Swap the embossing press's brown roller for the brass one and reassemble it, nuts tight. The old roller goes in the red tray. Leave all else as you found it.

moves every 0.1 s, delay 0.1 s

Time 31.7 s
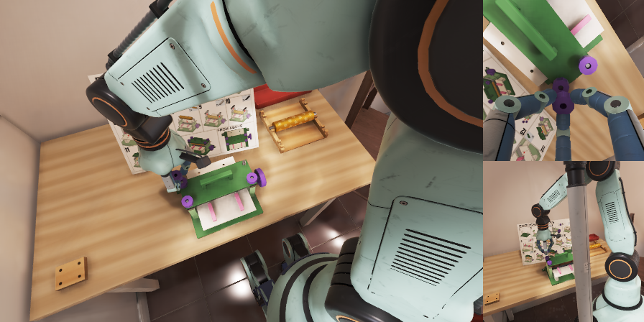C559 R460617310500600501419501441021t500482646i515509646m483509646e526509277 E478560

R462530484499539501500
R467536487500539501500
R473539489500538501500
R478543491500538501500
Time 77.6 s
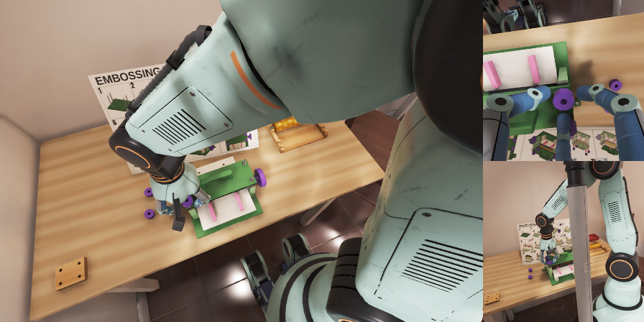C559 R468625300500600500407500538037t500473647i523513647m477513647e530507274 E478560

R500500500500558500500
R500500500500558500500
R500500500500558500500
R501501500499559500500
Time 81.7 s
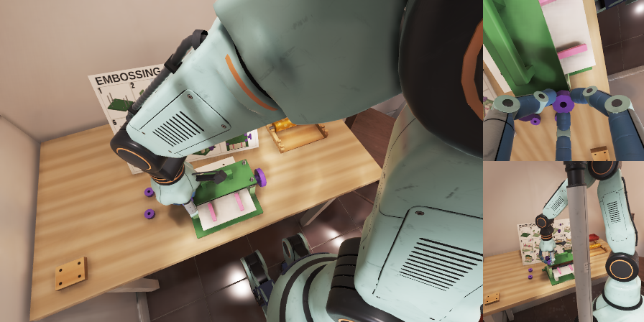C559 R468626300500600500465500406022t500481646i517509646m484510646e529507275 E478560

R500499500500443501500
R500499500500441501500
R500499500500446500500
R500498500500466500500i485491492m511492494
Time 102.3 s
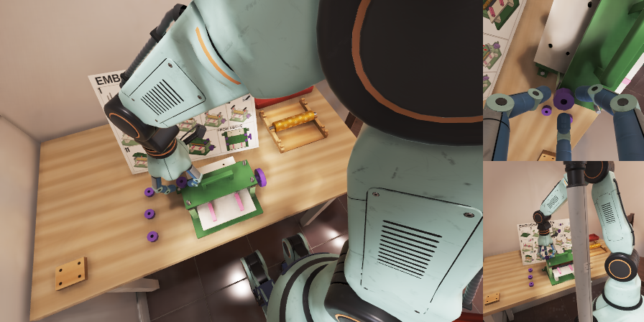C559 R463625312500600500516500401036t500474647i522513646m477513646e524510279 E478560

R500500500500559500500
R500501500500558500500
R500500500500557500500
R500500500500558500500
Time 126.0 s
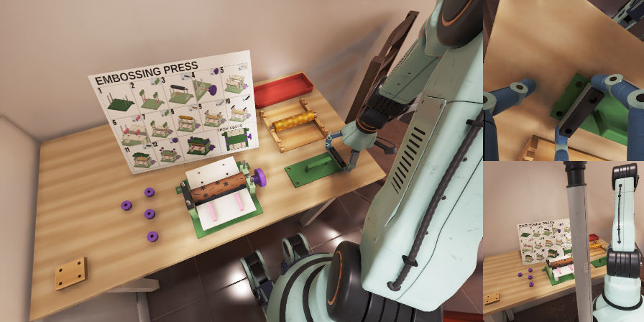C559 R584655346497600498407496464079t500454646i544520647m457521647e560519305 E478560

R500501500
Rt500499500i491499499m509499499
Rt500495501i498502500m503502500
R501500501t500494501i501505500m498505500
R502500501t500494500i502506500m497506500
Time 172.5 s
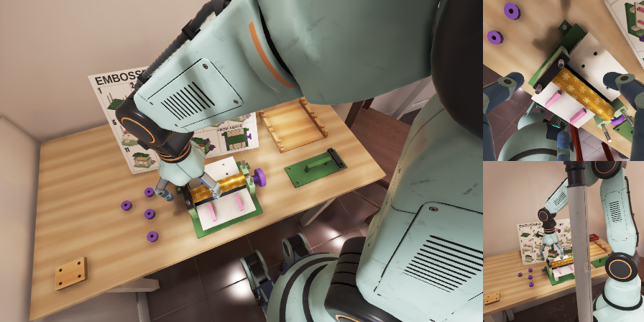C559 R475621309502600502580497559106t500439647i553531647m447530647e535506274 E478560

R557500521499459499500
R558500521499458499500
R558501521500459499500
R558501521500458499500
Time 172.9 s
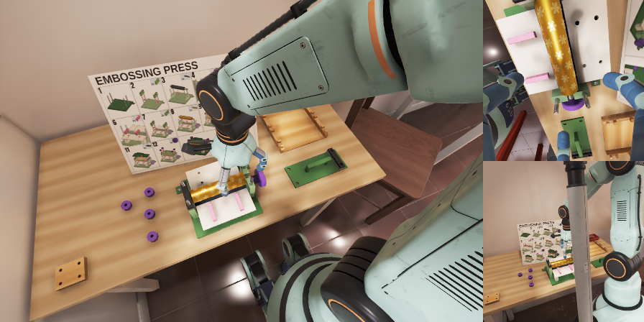C559 R500621318501600501530499595106t500439647i553531647m447530647e545503267 E478560

R557504520500459498500
R556508521500459498500
R556512521500458499500
R556516521500458499500
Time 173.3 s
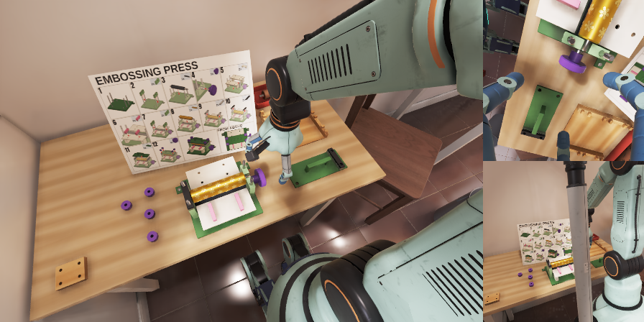C559 R526622327501600501469499595106t500439647i553531647m447530647e546503263 E478560

R555518520500459498500
R556519520500459498500
R556520520500459499500
R556520521501459499500
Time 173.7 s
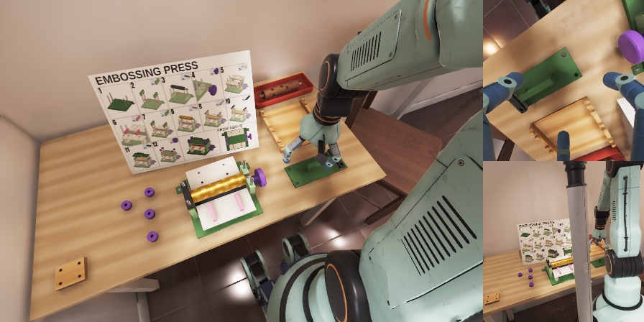C559 R550630335500600500419500558106t500439647i553531647m447530647e544505274 E478560

R556519521501459499500
R554519520500459498500
R547522517500459498500
R537523513500462499500
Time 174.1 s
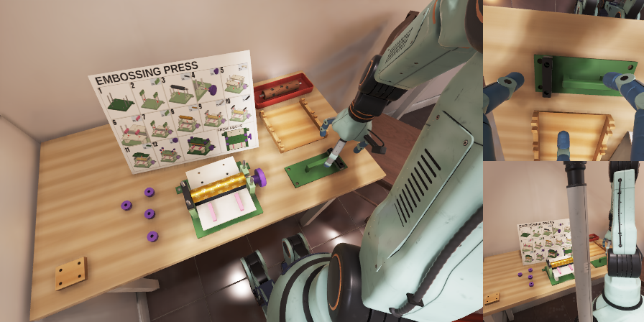C559 R574638343499600500400499499106t500439647i553531647m447530647e551510290 E478560

R520515508501476499500
R507506503
hold
hold
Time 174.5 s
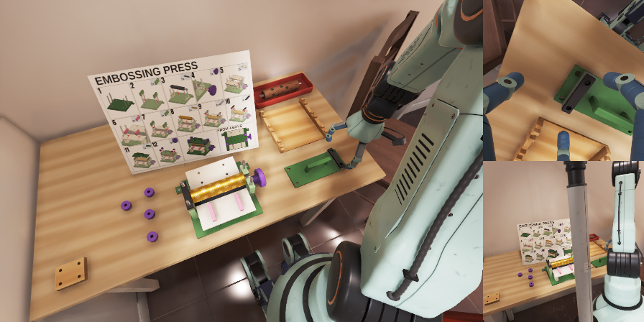C559 R584644347500600500407500463106t500439647i553531647m447530647e557514298 E478560

R499511500
R499521500
R500522500
R500518500t500507500i495497500m504498500
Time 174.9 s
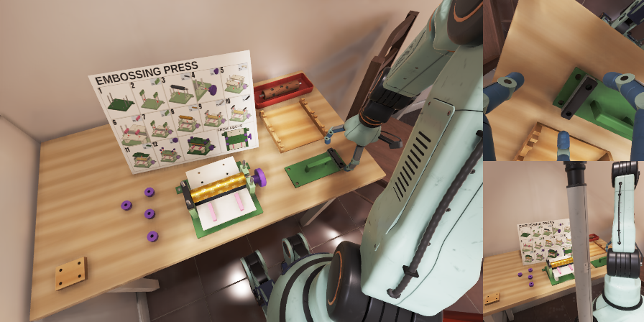C559 R584649347500600500407500463106t500439647i553531647m447530647e558516301 E478560

R499515499t500513500i490494500m510494500
R500512499i490494500
R500507500i491495500m509494500
Rt500503500i500501500m500500499
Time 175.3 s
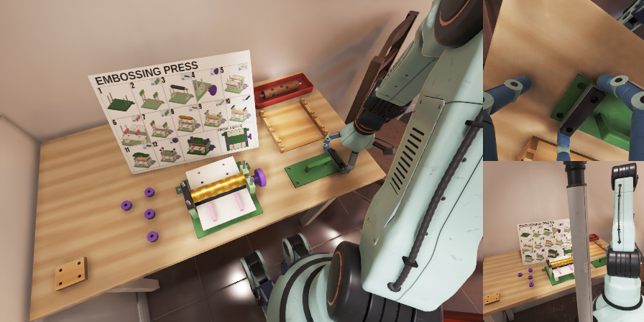C559 R584656346500600500407500463087t500450647i545526647m455526647e560519306 E478560

R500500500500500499500t500503500i501501500m499501500
Rt500497500i493497500m507497500
Rt500500499i488493499m512494499
R499500500t500501500i487493499m513493499
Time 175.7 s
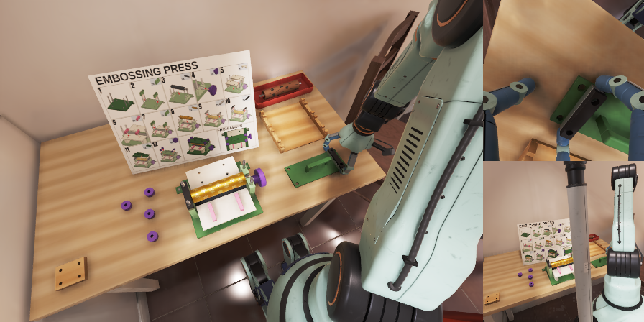C559 R584656346501600500407501463084t500453647i545525647m455525647e560520306 E478560

Rt500503500
R499500500
hold
R499500500
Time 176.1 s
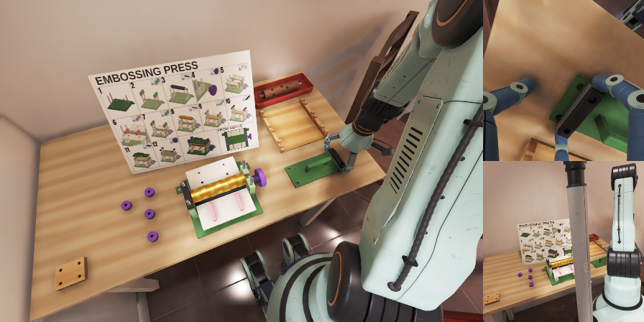C559 R584656346501600500407501463080t500454647i544521647m457521647e559520306 E478560

R499498500
R500495500
R500492500
R500488500
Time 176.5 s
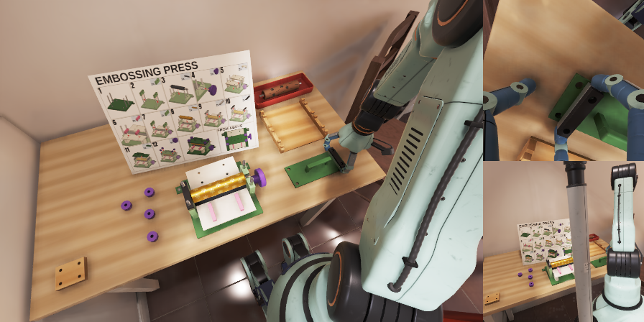C559 R583655346501600500407501463079t500454647i544521647m457520647e559519305 E478560

R500483500
R500481500
R500488500
hold
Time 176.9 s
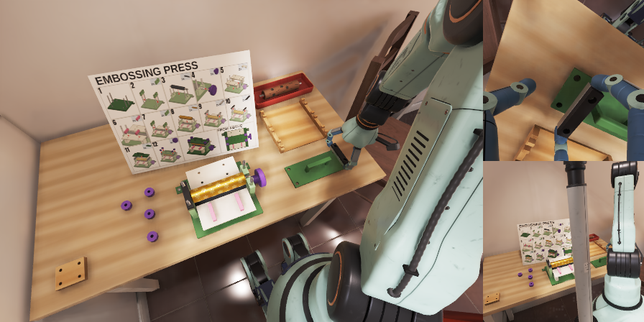C559 R583648346501600500407501463079t500454647i544521647m457520647e557516300 E478560

hold
hold
hold
R491485497
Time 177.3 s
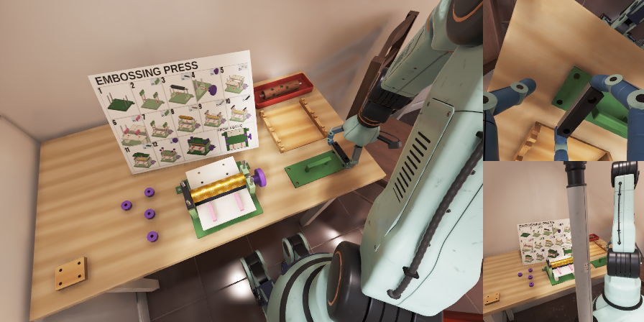C559 R583647346501600500407501463079t500454647i544521647m457520647e557515300 E478560

R481472493500500501500
R469473489
R460481487499500501500
R456485486
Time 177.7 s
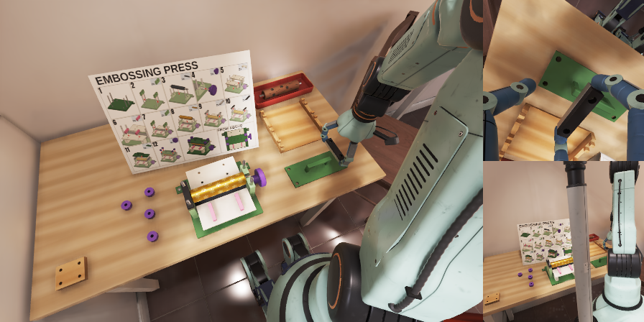C559 R573638343501600500407501463079t500454647i544521647m457520647e552510291 E478560

R455486485
R455485484499500501500
R454484485
R454485485499499502500
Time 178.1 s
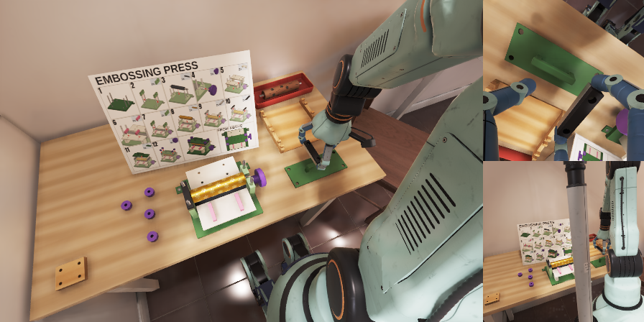C559 R553631337501600500407500463079t500454647i544521647m457520647e545506279 E478560

R455485485
R455485485
R455485486
R454487485499500502500
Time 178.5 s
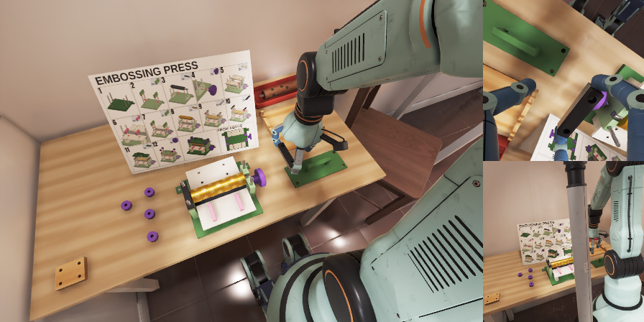C559 R533625330500600499407500463079t500454647i544521647m457520647e544504268 E478560

R454489485
R456495486
R461500488
R476502493
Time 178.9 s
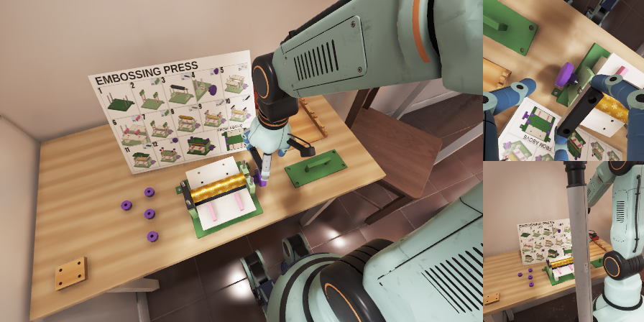C559 R514621324499600499407499463079t500454647i544521647m457520647e546503264 E478560

hold
hold
R500500500
hold
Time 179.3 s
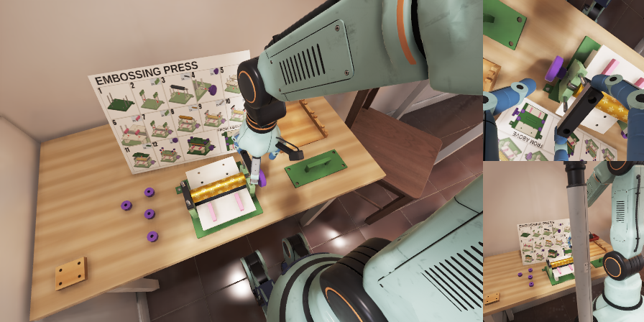C559 R510621323499600499407498463079t500454647i544521647m457520647e545503266 E478560

hold
hold
R500504500
R499509500
R499509500
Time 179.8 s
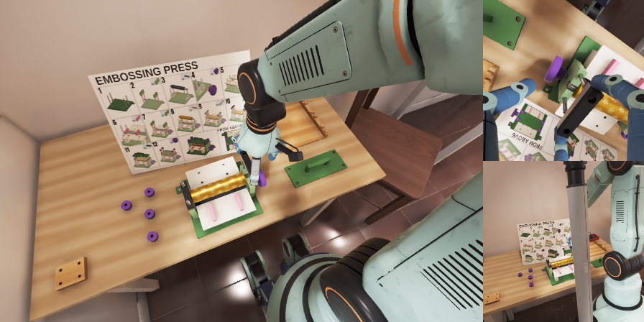C559 R510623323498600499407498463079t500454647i544521647m457520647e545503266 E478560

R500508500
R500506500
R500504500
R500503500
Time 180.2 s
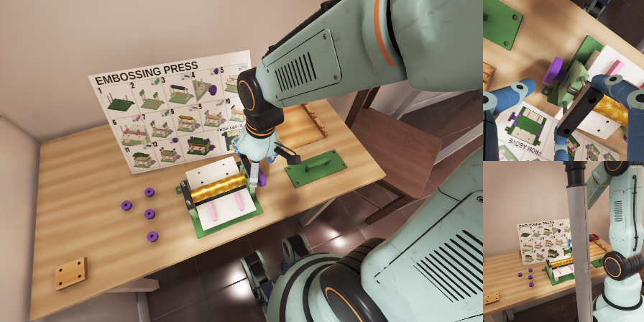C559 R510626323498600499407498463079t500454647i544521647m457520647e543504269 E478560

R500503500
hold
hold
hold
R500502500
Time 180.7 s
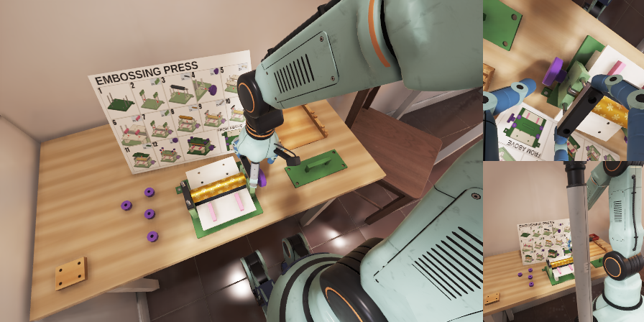C559 R510627323498600499407498463079t500454647i544521647m457520647e543504270 E478560

R500505500
R500507500
R500506500
R500507500
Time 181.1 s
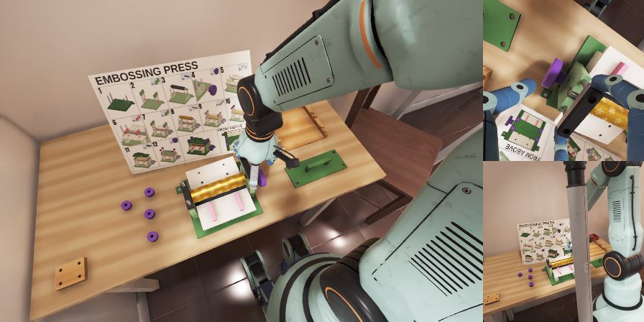C559 R510629323498600499407498463079t500454647i544521647m457520647e542504271 E478560

R501509500
R501510500
R500510500
R500508500
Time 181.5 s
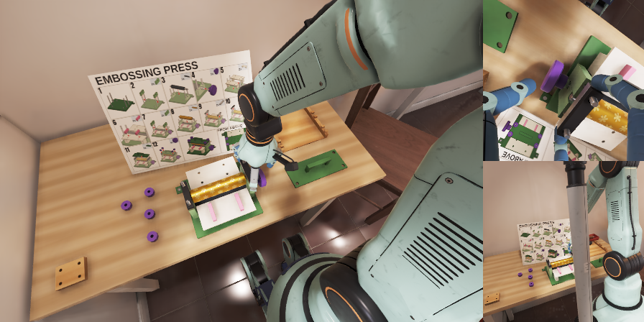C559 R510633323498600499407498463079t500454647i544521647m457520647e541505274 E478560

R500505500
R500503500
R500502500
hold
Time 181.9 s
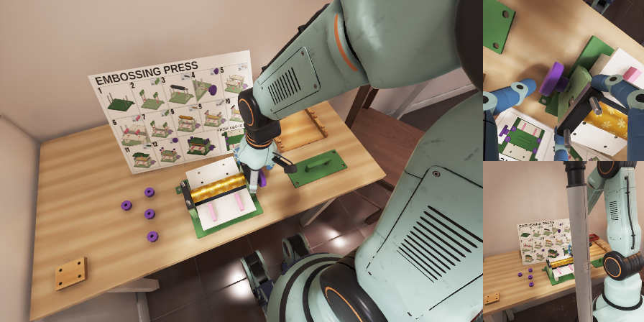C559 R510636323498600499407498463079t500454647i544521647m457520647e539506276 E478560

hold
Rt500499500i491499499m508499499
Rt500496500i497502500m502503500
R501500501t500494500i501505500m498505500
R502500501t500494500i503506500m497506500
Rt500494500i504506500m496507500
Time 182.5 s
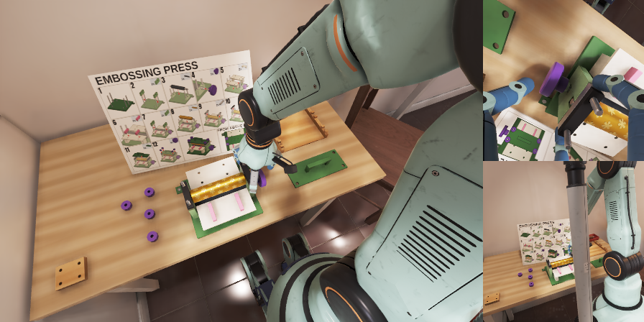C559 R510636323498600499407498463084t500451647i545523647m455523647e539506276 E478560

R501499500500500499500t500494500i505506499m496505500
Rt500492500i507504500m494504500
R501500500i505502500
hold
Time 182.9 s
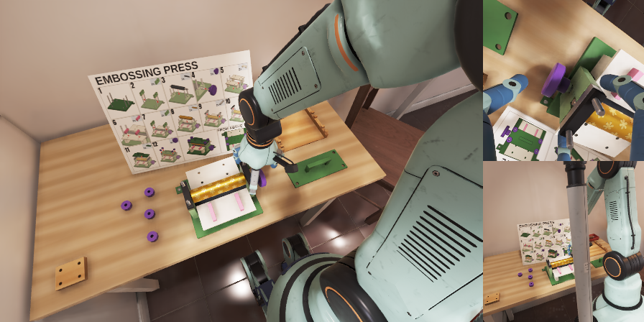C559 R511636324499600499407499463100t500443647i550530647m451529647e539506276 E478560

hold
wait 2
R500499500
R500497500
R500493500
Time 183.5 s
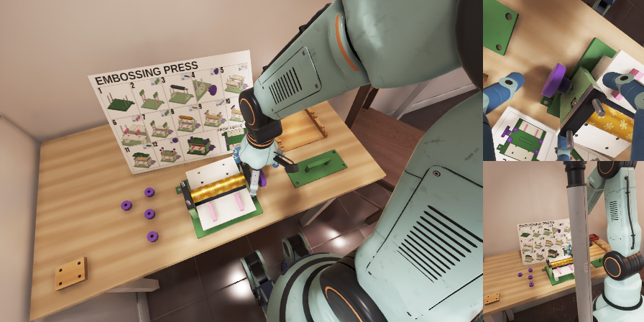C559 R511635324499600499407499463105t500439647i553530647m448530647e539506276 E478560

R500490500
R500487500
R500485500
R500490500
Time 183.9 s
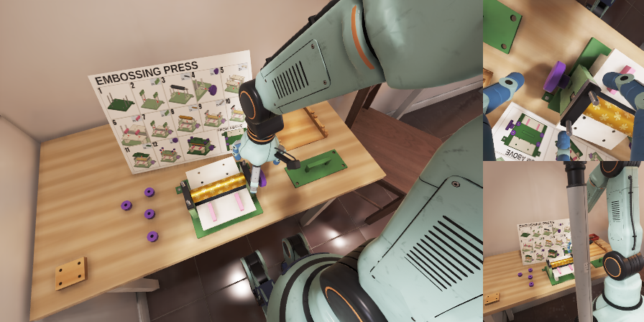C559 R511631324499600499407499463105t500439647i553530647m448530647e541505273 E478560

hold
hold
R506484503
R515471505500503500500t500510500i495497500m504497500
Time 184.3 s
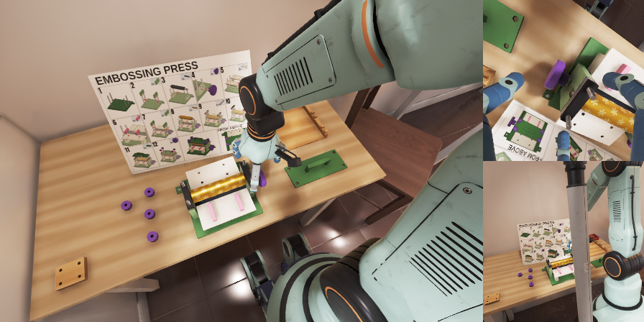C559 R511628324499600499407499463106t500439647i553530647m448530647e542504271 E478560

R530481509500518500500t500516500i490494500m510494500
R542500513500533500500t500513500i490494500
R546512516500540499500t500505500i490494500m510494500
R546519515500542499500t500501500i490494500m510494500
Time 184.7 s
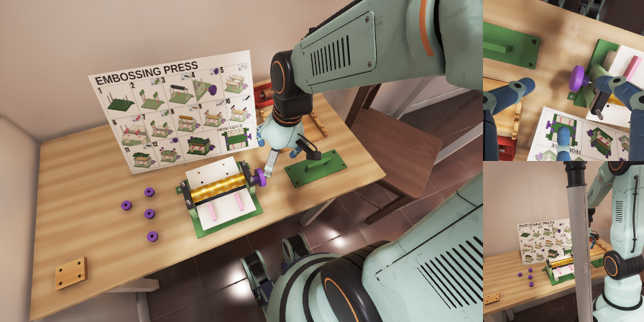C559 R526623328498600499400498495082t500453647i544525647m456525647e545503264 E478560

R545521514500542499500t500507500i490494500m510494500
R545522514500542498500t500511500i489494500m511494500
R546523515500542498500t500512500i489494500m511494500
R544523515500541499500t500511500i495497500m505497500
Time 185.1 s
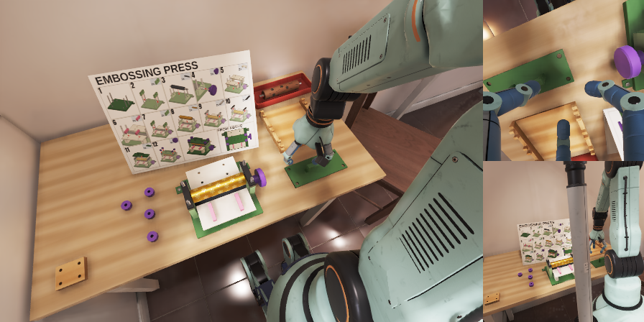C559 R545632334498600500417499555058t500462647i531518647m469518647e544505273 E478560

R539524512501542499500t500506500i496498500m504498500
R531523509501540498500t500502499i497498499m503498499
R517515505500525499500t500504498i492495497m508495497
R506506502500508499500t500501500i499500500m501499500
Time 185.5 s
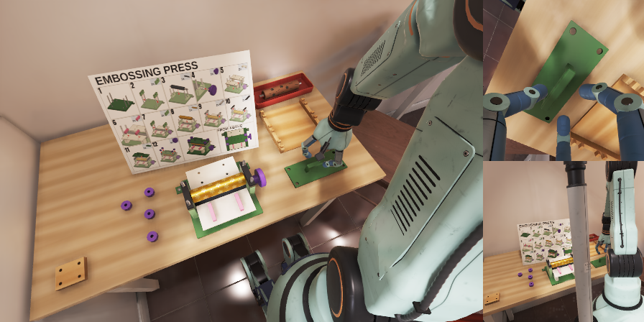C559 R561641339499600500461499592044t500469646i526515646m474515646e547509286 E478560

hold
Rm497502501
R500501500
R500508500
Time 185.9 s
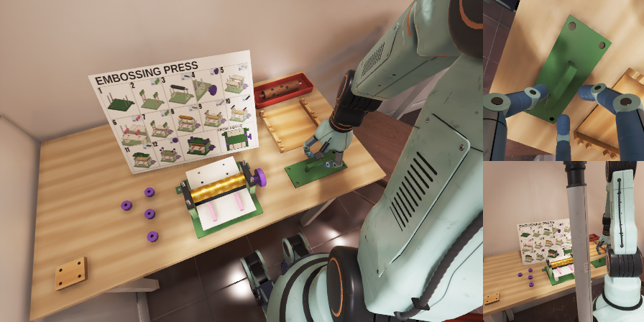C559 R561642339500600501463499593042t500470647i525515647m475514646e547509288 E478560

R500515500t500506500i495497500m505497500
R500517500500499499500t500512500i490494500m510494500
R500515500t500512500i489494500m510494500
R499509500500500500500t500512500i489493500m510494500
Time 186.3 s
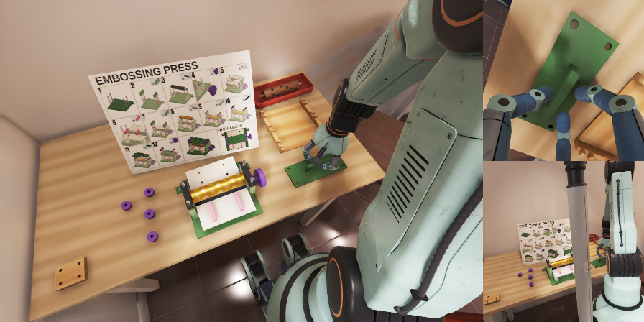C559 R561648339501600500462500593028t500479647i519511647m481511647e548511292 E478560

Rt500501499i498498499m502499499
R500500500t500503497i496497496m504497497
Rt500506496i494495495m506495495
hold
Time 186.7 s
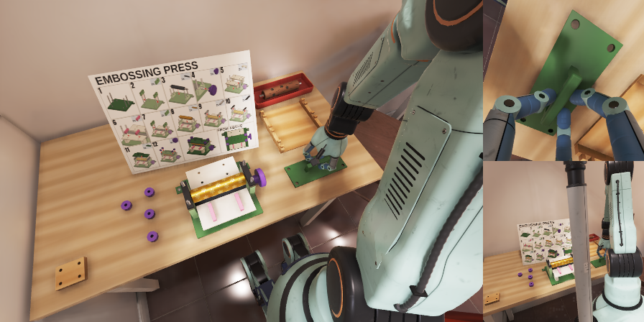C559 R561649339501600501463500593018t500482646i513508645m486509645e548512295 E478560

Rt500508497
R500497500m503496498
R500493500t500508497m503495499
R500490500i498495499
